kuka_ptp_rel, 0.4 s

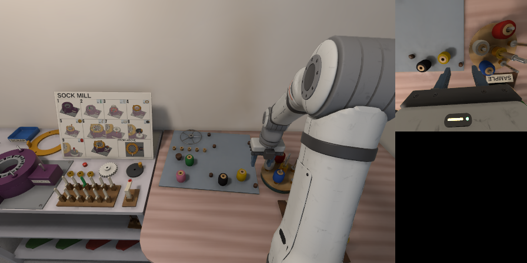R joints 11 21 119 0 38 -11, 508 -83 129, 4 -1 -100, 1 -100 1, 51. Torso joints 481. Base. Camera 8 153 721, 76 2 -65, 3 -100 0

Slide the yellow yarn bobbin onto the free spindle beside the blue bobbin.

PTP_REL {A1 -6.66, A2 5.31, A3 -1.16, A4 -1.17, A5 -2.27, A6 7.59}
